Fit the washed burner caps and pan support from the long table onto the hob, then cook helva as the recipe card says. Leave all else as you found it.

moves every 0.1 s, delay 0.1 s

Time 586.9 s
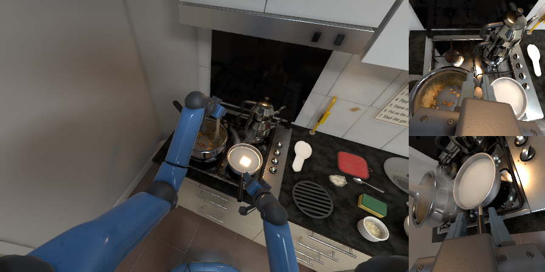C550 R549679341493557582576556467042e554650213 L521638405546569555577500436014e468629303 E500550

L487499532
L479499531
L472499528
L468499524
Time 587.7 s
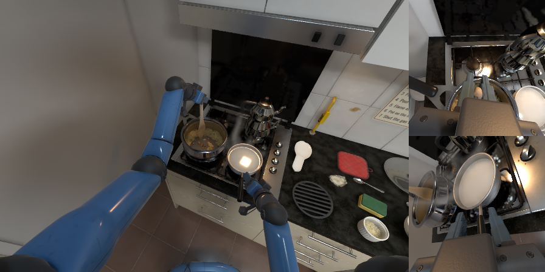C550 R549679341493557582576556467042e554650213 L498638423547569555577500436014e458619315 E500550

L474500486
L480499479
L488500474
L495500472
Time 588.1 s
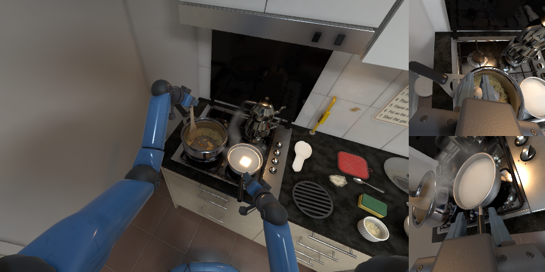C550 R550679341493557582576556467042e554650213 L489638415546569556577500436014e454627309 E500550

L498500482
L500500494
hold
hold
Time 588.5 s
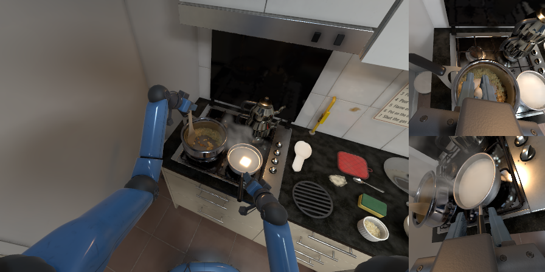C550 R549679341493557582576556467042e554650213 L488638411546569555577500436014e453630306 E500550

hold
hold
L500499499
hold
